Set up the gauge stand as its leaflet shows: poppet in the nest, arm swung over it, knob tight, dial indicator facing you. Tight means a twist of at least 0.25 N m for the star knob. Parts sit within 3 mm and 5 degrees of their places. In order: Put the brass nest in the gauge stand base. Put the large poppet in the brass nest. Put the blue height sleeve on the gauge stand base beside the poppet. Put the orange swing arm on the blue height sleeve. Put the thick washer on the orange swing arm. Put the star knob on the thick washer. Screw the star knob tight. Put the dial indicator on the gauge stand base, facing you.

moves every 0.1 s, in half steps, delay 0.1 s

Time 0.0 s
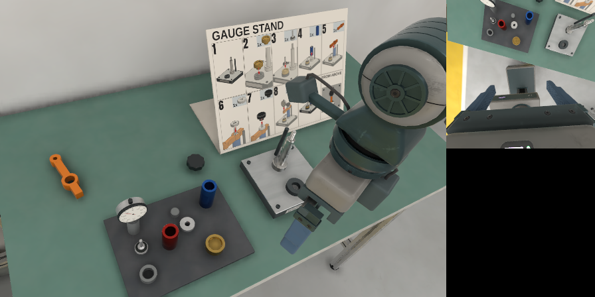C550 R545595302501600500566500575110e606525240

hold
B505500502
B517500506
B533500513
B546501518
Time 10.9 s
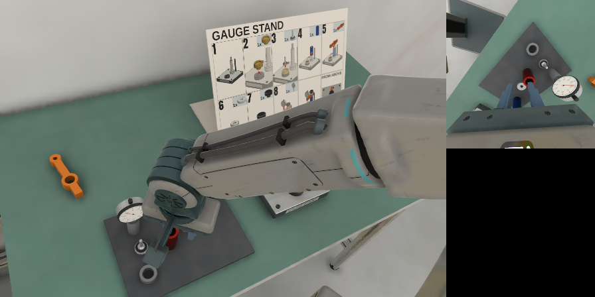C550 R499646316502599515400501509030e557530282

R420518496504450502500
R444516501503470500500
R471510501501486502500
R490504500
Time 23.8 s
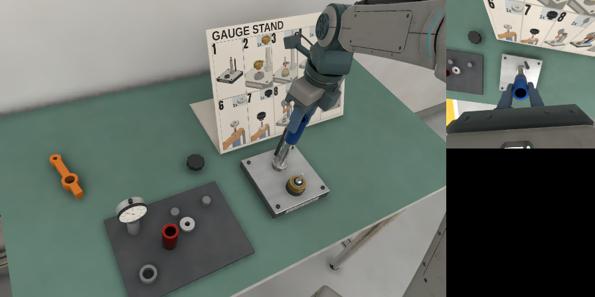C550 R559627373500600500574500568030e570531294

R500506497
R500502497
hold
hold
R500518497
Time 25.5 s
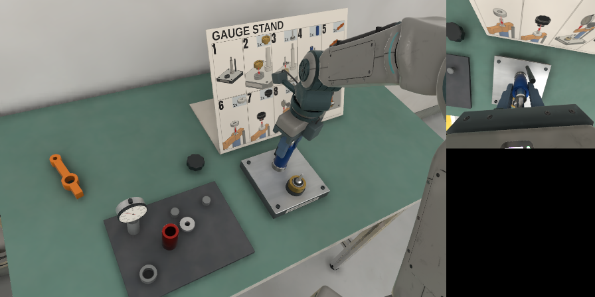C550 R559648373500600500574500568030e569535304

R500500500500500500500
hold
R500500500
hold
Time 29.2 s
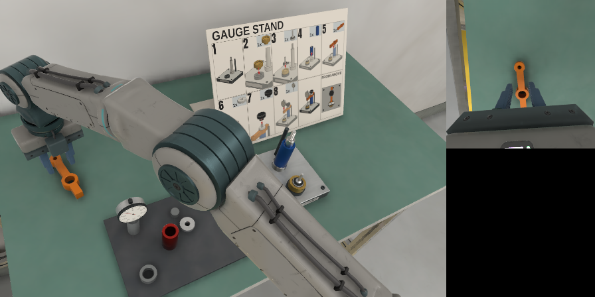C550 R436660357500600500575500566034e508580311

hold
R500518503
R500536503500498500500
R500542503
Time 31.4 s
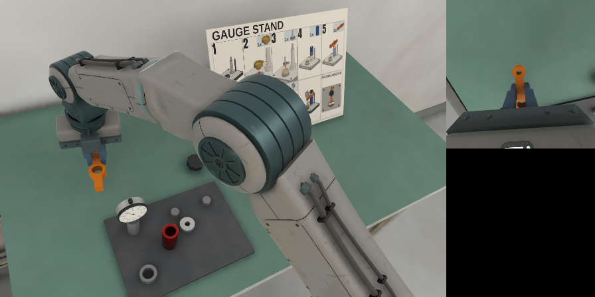C550 R461653359500600500599500516015e522557305

R592460505498574501500
R589462507500574500500
R586464507499574498500
R585466505499574498500
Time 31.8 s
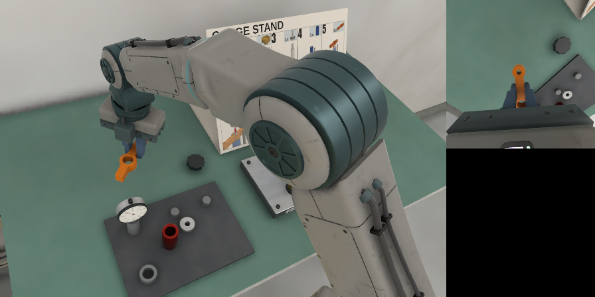C550 R481645361499600500592501461015e531546299

R586468507500574500500
R586468507500576500500
R586468507499576498500
R585470505499574498500
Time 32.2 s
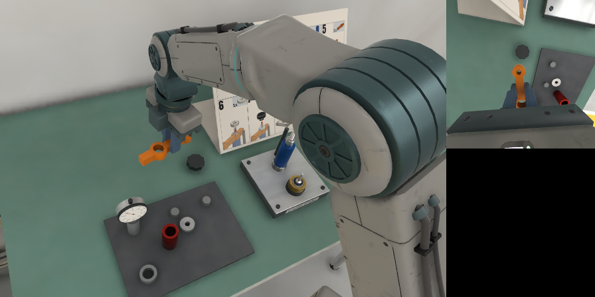C550 R499638362500600500557500418015e539539293

R587470504500574500500
R588470505500574500500
R591472506500574500500
R592474507500574500500
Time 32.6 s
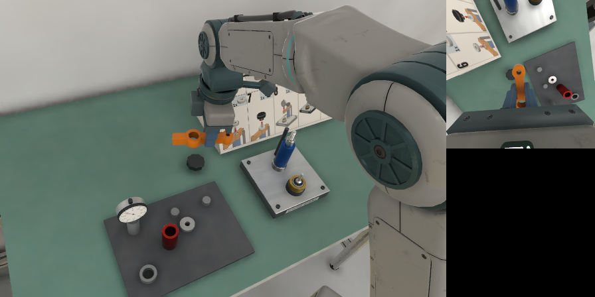C550 R518632363500600500504500400015e547534288

R596472507500574500500
R601472506500572500500
R604476506499570498500
R605480508499568498500
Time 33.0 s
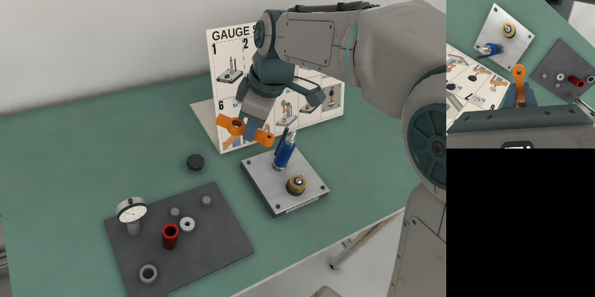C550 R539626364499600500451500413015e555531285

R602490508500560500500
R595500505500550500500
R568512505500536500500
R538522505500522500500
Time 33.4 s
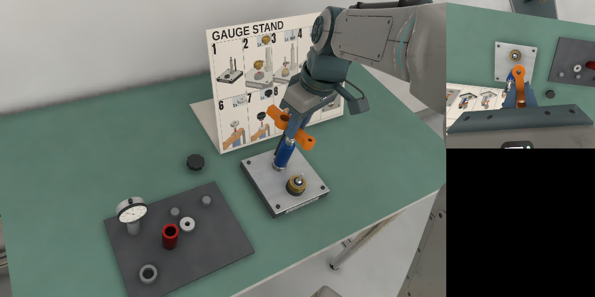C550 R560625365499600500419499441015e559530286

R517518503502510499500
R504508499
R499502498
hold
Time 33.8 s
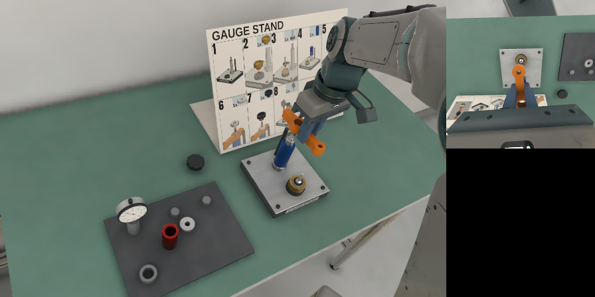C550 R564628366500600500415500447015e558531287

hold
hold
R498514501
R500528503
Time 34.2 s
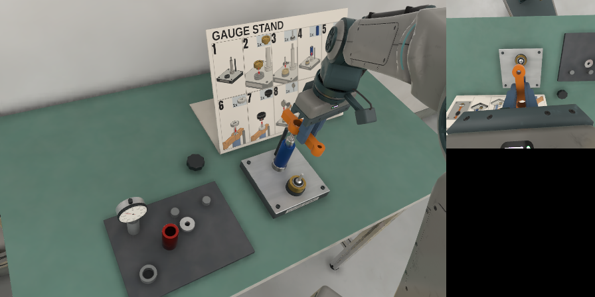C550 R563629366500600501415500447015e557531288

R500534503
R500530500
R502522496
R502514496
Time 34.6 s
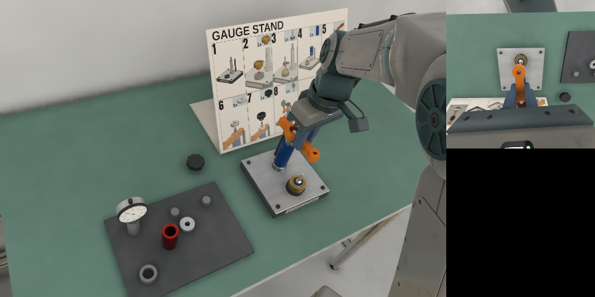C550 R563636366500600500415500447015e555533291

R502510499
R498510501
hold
hold
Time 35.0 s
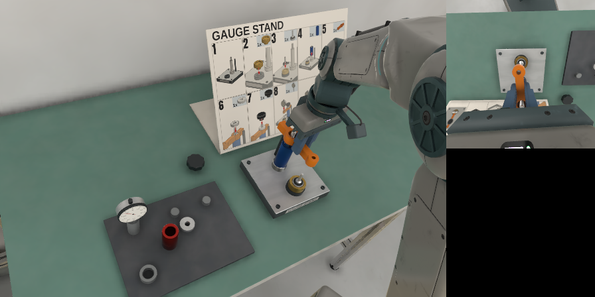C550 R564638366500600500415500447015e554533292

hold
R498506501
R498512501
R497512500500504500500
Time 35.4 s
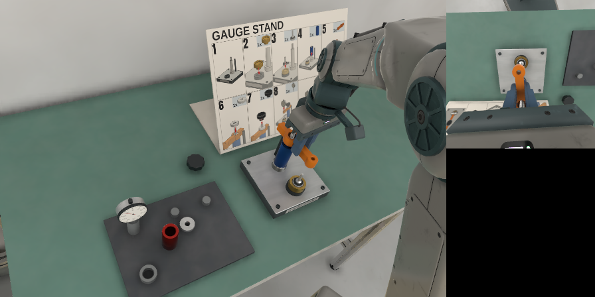C550 R564639366500600500415500447015e554534292

R497510500500508500500
R497508500500508500500e502502506
R497504500500508500500
R497500500
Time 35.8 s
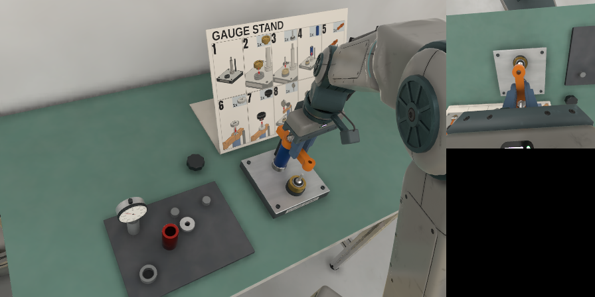C550 R563641366500600500412500452015e554534293

R497500500500502500500
hold
hold
R498500501498500501514
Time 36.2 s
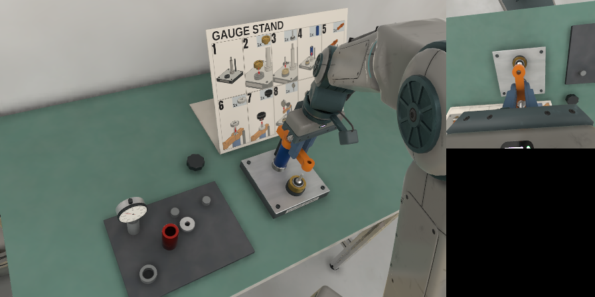C550 R563641365501600500412501453015e553534293

hold
hold
hold
R499498498
hold
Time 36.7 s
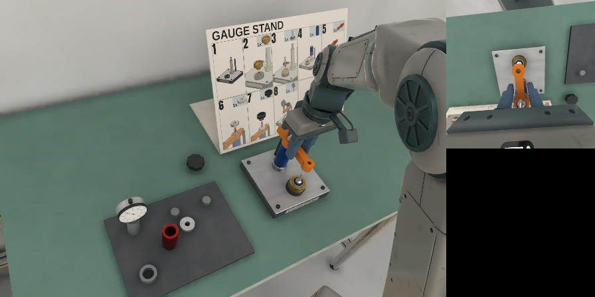C550 R563641366500600499412500453029e553534293

hold
hold
R502478499
R499452498500498500500
R490430493500492500500
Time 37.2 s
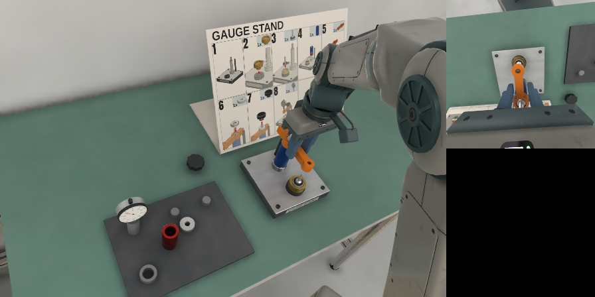C550 R563638365500600499412500453029e555533291

R475426483500482500521
R448456466500472500500
R426494452500464500500
R415522448500458500500
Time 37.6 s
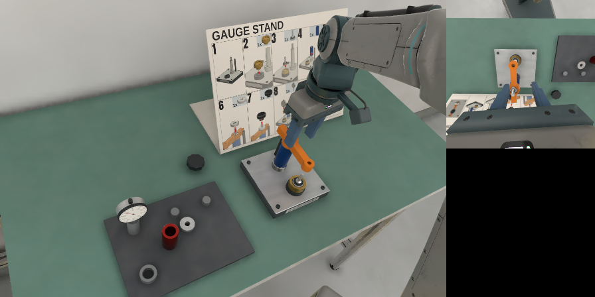C550 R555626360500600500420500439050e561529281

R418536448500454500500
R421546449500452500500
R422552450500452500500
R423554452500452500500
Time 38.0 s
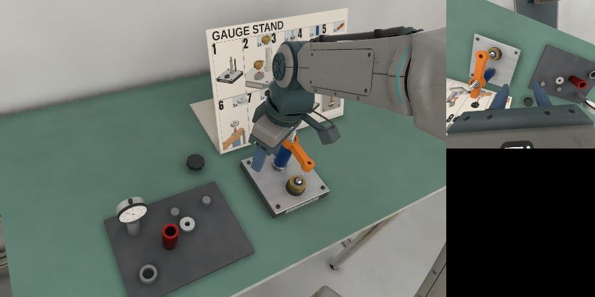C550 R539633350500600500442500418050e560528279

R424556454498452501500
R427558454498452501500
R430562455500456500500
R431562456500460500500
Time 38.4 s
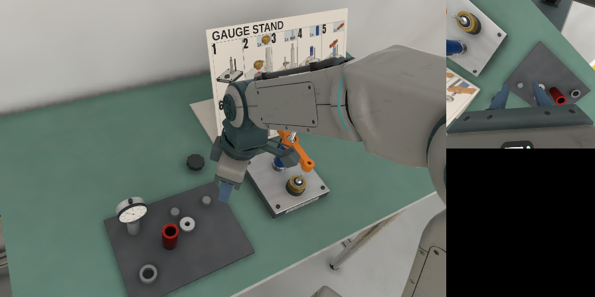C550 R521647339500600500480500402050e549532280

R436560460500466500500
R452550468500476503500
R468538479500486503500
R485520489500494500500
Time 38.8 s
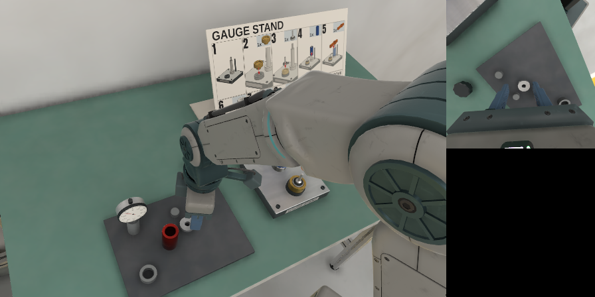C550 R509659331500600500502500400050e540536282

R493506497500498500500
hold
hold
hold
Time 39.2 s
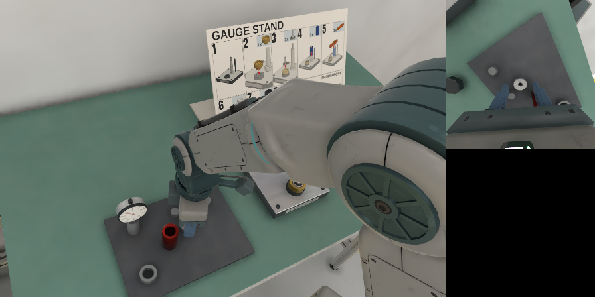C550 R508661330500600500504500400050e539536282

R503512500500486500500
R504524502500476500500
R502530503500480500500
R498528501500490500500
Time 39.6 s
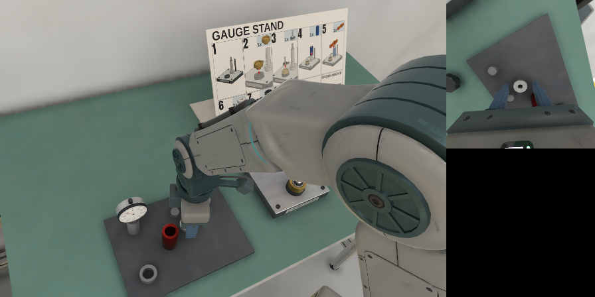C550 R508664331500600500514500401050e537537285

R500516500500496500500
R500506500
hold
R500502500500500500460
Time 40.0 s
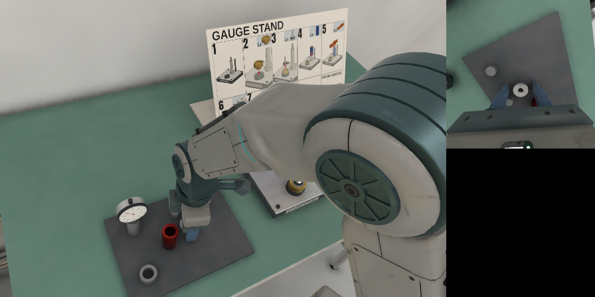C550 R508667331500600500518500402050e536538286

R500502500500500500460
R500502500501500502460
R500502500501500502490
R500502500500500500490
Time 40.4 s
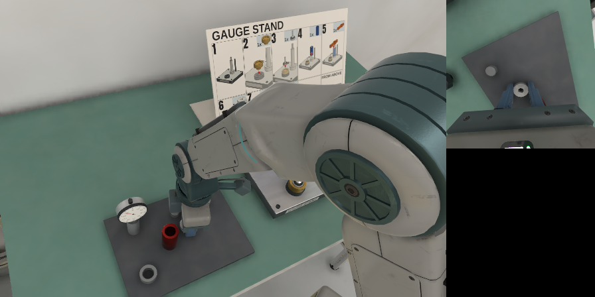C550 R508667331500600500518500402030e537538286

R500502500500500500490
hold
hold
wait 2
R505482504500496500500
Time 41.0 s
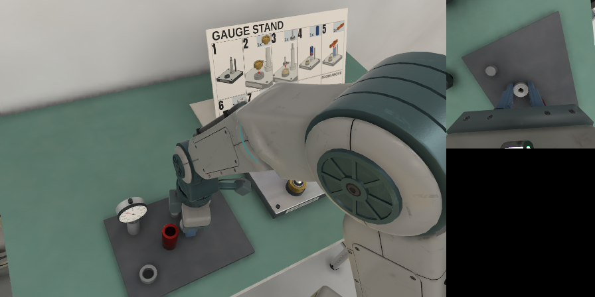C550 R508667331500600500518500402030e537538286

R510458507500488500500
R524436520500474500500
R539428533502462499500
R552428544500454500500
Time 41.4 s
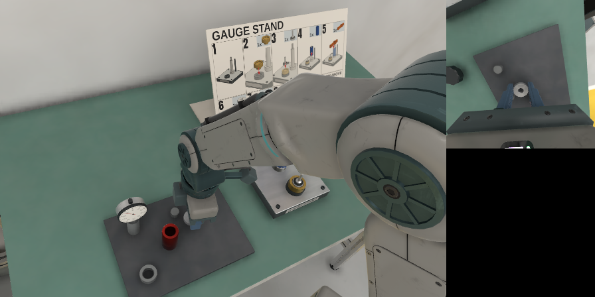C550 R512657334500600500532500405030e546533283

R560432548499448498500
R564436550500442497500
R565440552502438499500
R566444553500436500500
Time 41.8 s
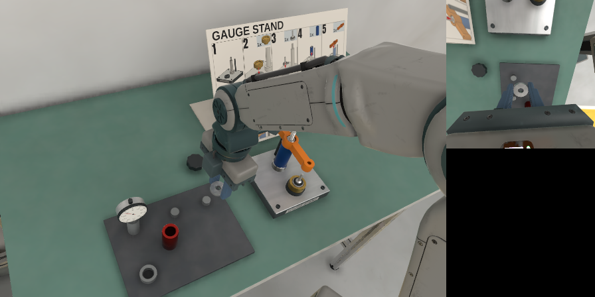C550 R525642344500600500567500426030e558530283

R567446555499436498500
R567450558500436497500
R570454558502438499500
R572458559500440500500
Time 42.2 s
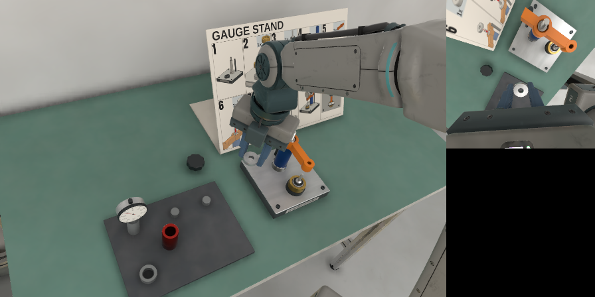C550 R539631356500600500594500465030e563529284

R573464560500444500500
R571480560502452499500
R564496555502460499500
R544514537499472498500
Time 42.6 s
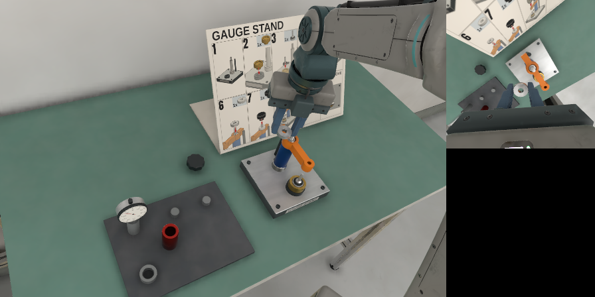C550 R554625369500600500600500503030e565531291

R523524518500484500500
R507520507502492499500
R501510502
hold
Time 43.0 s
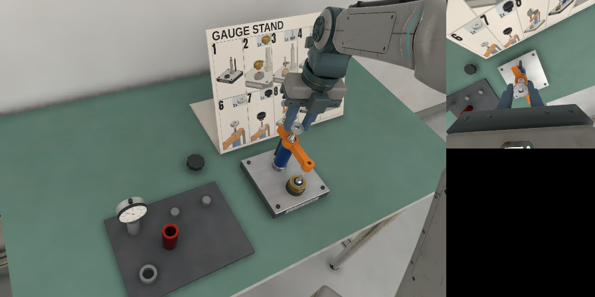C550 R559629373500600500599500514030e565532295

hold
hold
hold
R502504499
R502508499
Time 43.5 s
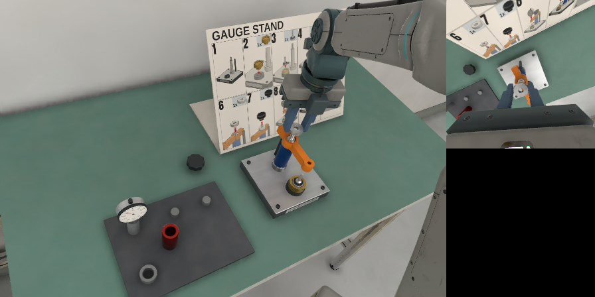C550 R559629373500600500599500514030e565532295

R500510500
R500510503
R501510502
R500510500
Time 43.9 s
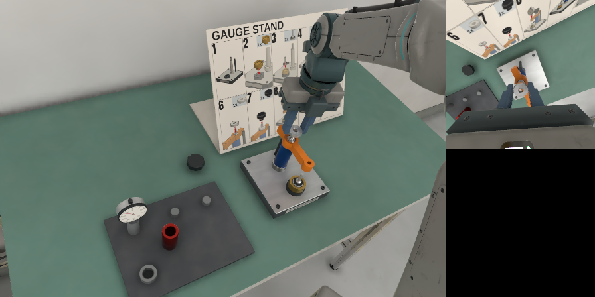C550 R559631373500600500599500514030e564532296

R500512497
R500512497
R499510496
R499510496
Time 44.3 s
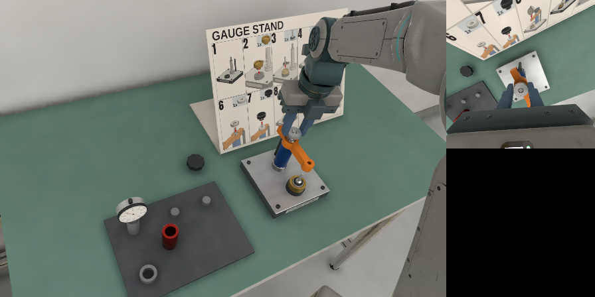C550 R559633374500600500599500514030e564533296

R499510496
R500512497
R500512497
R500510497
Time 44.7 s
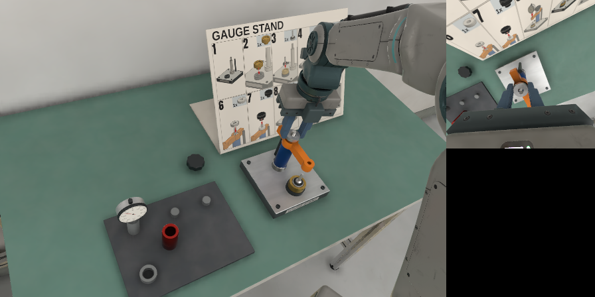C550 R559636374500600500599500514030e563533298

hold
hold
R500502497498500501514
hold
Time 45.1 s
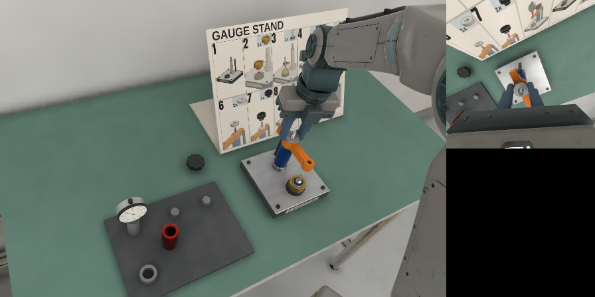C550 R559636374500600500599500514030e563533298

R500500497
hold
hold
hold
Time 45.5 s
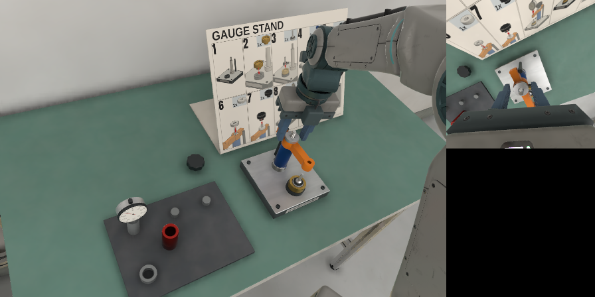C550 R559637373500600500599500514044e564533298

R500478500
R497454500500498500500
R482438499502486499500
R462438498502472499518
